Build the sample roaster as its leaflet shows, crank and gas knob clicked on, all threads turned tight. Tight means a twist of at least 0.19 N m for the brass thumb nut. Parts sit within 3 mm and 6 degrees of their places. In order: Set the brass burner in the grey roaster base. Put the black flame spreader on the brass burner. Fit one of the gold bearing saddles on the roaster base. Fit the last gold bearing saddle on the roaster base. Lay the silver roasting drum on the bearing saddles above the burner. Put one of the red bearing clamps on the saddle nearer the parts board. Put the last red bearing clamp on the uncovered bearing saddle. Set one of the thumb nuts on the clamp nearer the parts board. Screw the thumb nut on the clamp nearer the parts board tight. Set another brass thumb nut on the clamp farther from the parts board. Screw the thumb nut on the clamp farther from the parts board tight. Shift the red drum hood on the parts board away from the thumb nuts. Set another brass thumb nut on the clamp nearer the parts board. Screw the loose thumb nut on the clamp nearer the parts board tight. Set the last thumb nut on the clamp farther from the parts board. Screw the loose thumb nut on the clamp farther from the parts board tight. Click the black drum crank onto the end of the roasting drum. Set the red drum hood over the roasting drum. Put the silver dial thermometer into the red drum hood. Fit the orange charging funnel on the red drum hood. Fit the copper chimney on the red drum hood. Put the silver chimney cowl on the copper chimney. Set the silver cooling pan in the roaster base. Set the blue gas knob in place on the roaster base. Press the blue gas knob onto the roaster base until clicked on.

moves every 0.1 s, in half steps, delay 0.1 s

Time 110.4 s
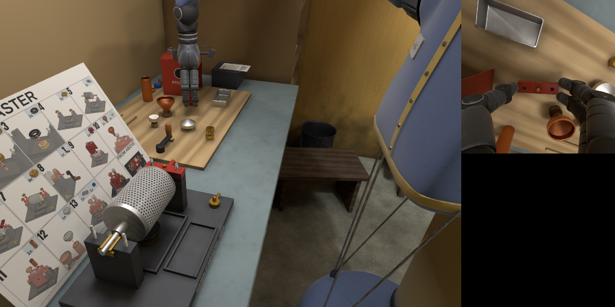C533 R468604501500600498512498401074t500451677i515548678m485548678e547480565

R496458416500484500500e459476457
R494460404500480500500e455476452
R493464396500478500500e450478447
R495470396500480498500e447480443
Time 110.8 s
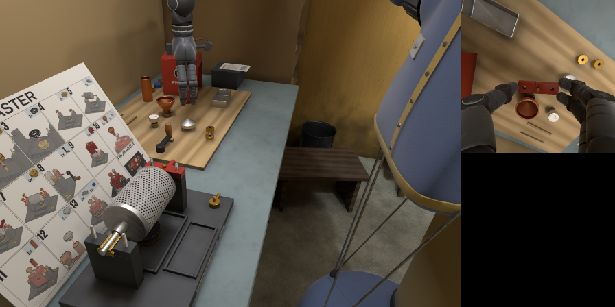C533 R466597484500600499524499403074t500451677i515548678m485548678e541475558

R496472393500480498500e449482443
R494472394500478500500e450482439
R494472394498478500500e452482436
R495474396498480500500e454482434
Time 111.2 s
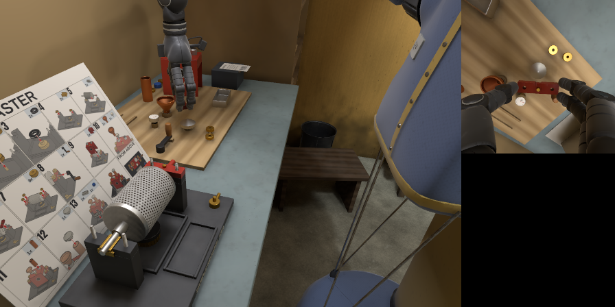C533 R465592461501600499539499408074t500451677i515548678m485548678e529469544

R494474394500480500500e453484430
R494474394500480500500e457484429
R494472394498480500500e461484427
R494470394498478500500e463484425
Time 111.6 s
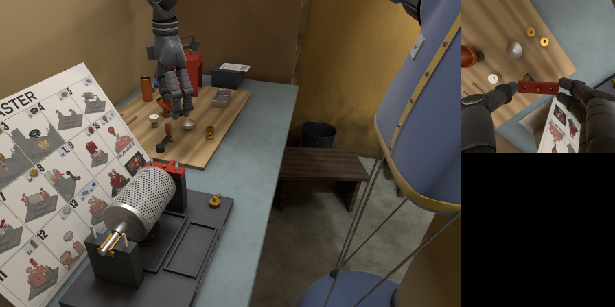C533 R464586435501600499554499416074t500451677i515548678m485548678e517463523

R494472394500478500500e462486421
R494474394500480500500e466486418
R495474396500480500500e470488418
R494472394498478500500e474488417
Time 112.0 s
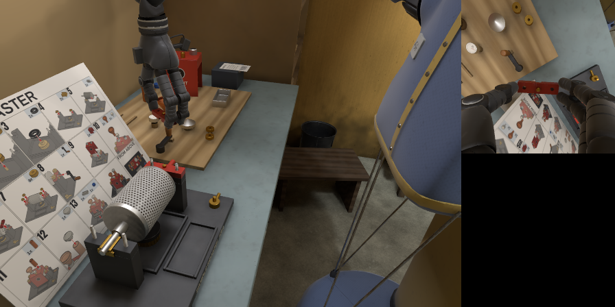C533 R462580412502600500567499426074t500451677i515548678m485548678e509459504

R492472394498480500500e475488415
R495472396500480500500e477488412
R494472394500478502500e481488410
R494474394498478502500e485490409
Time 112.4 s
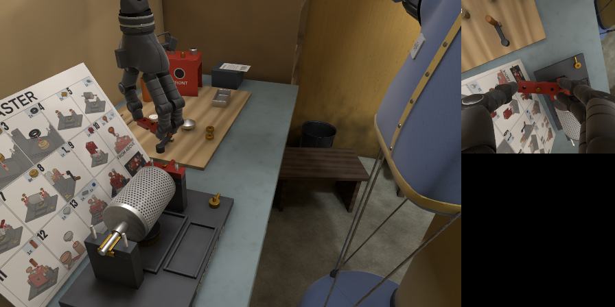C533 R461575392502600500577498436074t500451677i515548678m485548678e506456489

R494474394498480500500e488492407
R494472394500480500500e492492404
R494472394500480500500e496492402
R494474394498480500500e500492401
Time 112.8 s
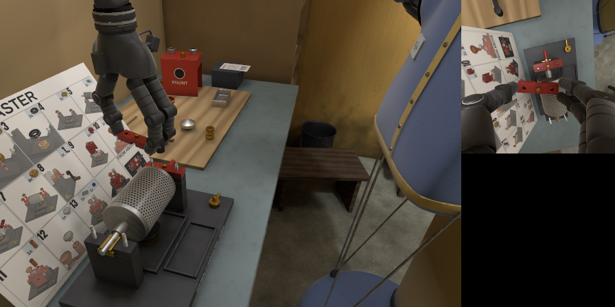C533 R459569367502600500587498451074t500451677i515548678m485548678e503453462

R494476394498478502500
R496480393500478502500
R496492393500480500500
R495506398498480500500
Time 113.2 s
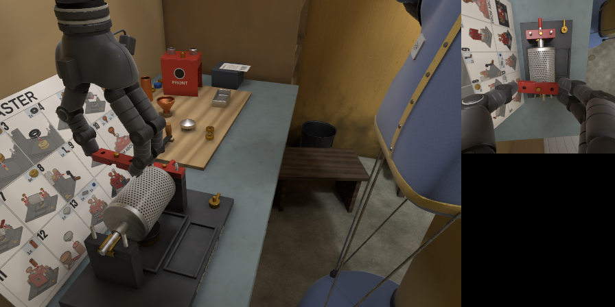C533 R458566344502600500594498465074t500451677i515548678m485548678e505452439

R496528420498484502500
R498546446498490502500e494532444
R500550474
R501546494498498502500
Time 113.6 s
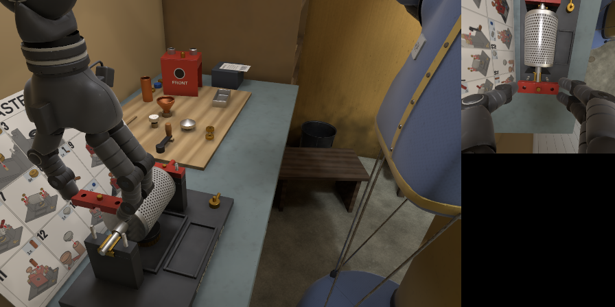C533 R457573331502600500596498474074t500451677i515548678m485548678e505456427

R501536504
R505524503
R504512501
hold
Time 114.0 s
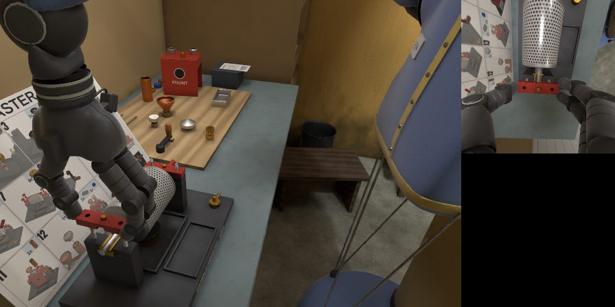C533 R457581331501600500597498474074t500451677i515548678m485548678e502461426

hold
hold
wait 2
R501496504
hold
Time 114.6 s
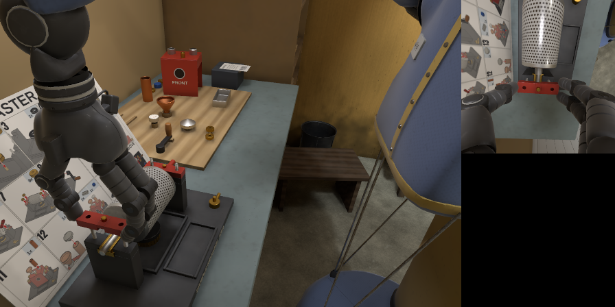C533 R457581331501600499597499474074t500451677i515548678m485548678e502462427

hold
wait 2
R504502499502500500500
R504504499
R504506499502500500500
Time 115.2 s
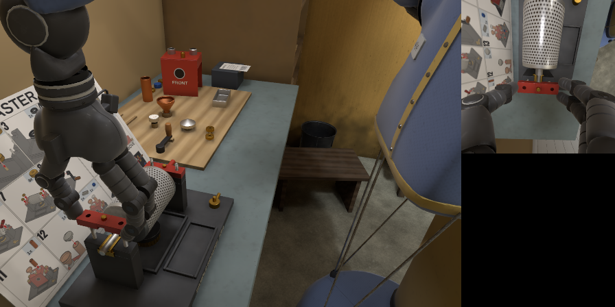C533 R457582331501600500597499474074t500451677i515548678m485548678e502462426

R502506500
R502506500502500500500
R502506500
R504506499
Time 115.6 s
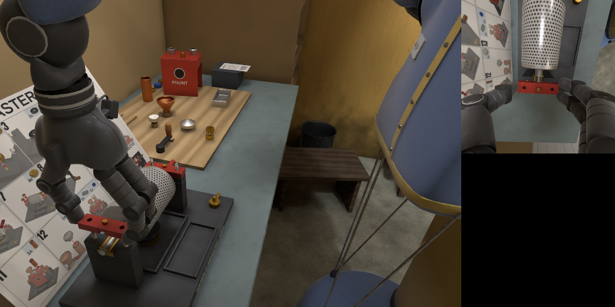C533 R457583331502600501597498474074t500451677i515548678m485548678e502463425

R502508502
R502508502
R502508502
R502506500
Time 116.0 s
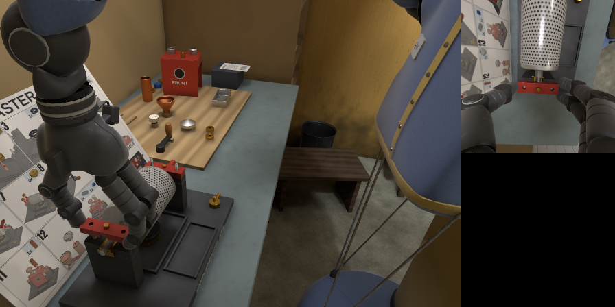C533 R457586331502600501597498474074t500451677i515548678m485548678e501465425

R502506500
R502506500
R502508502
R502508502
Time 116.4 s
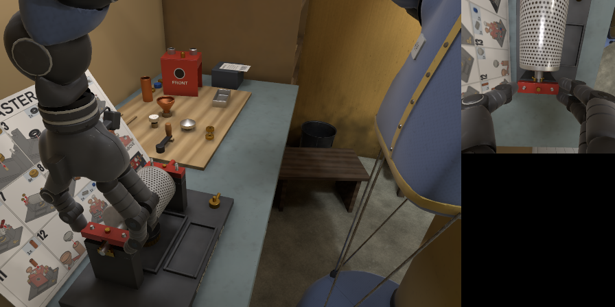C533 R457588331502600501597498474074t500451677i515548678m485548678e501466424

R502506500
R502506500
R504504499
hold
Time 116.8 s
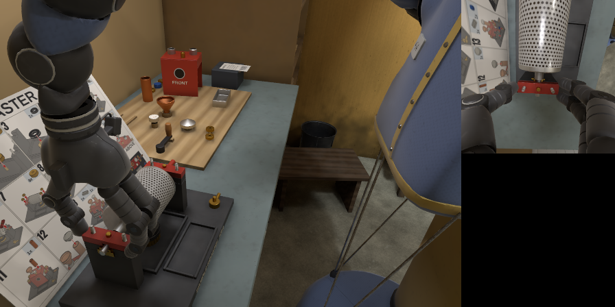C533 R457590331502600501597499474074t500451677i515548678m485548678e500467424

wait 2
R502500500t500504500i500496500m500497500
Rt500501500i500500501m500500501
Rt500499500i500502500m500502500
Rt500497500i500503500m500503500
Rt500496500i500504500m500504500
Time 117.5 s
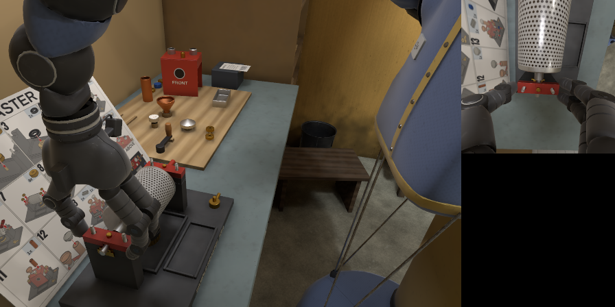C533 R457591331502600501597499474078t500449677i515550678m485550678e500467424

Rt500495500i500505500m500505500
hold
Ri500502500m500502500
R502492502
